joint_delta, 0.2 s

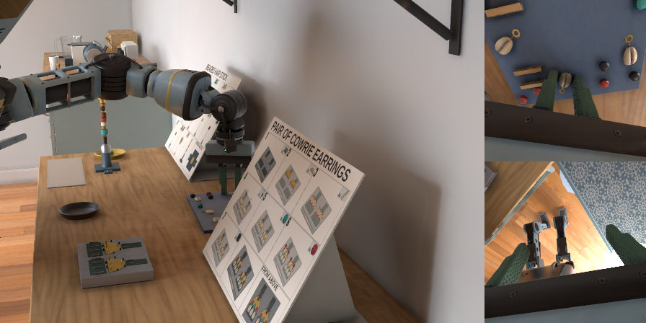R joints 149 52 -76 134 -50 102 -90, 289 -198 252, 0 0 -100, 0 -100 0, 110. L joints 136 63 -121 75 -78 77 102, 542 523 21, 0 0 -100, -100 -6 0, 23. Torso joints 376. Base. Camera 982 -1059 530, -24 94 -26, 97 25 -2

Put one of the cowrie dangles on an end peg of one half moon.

L500500500500500500500488 B500500500
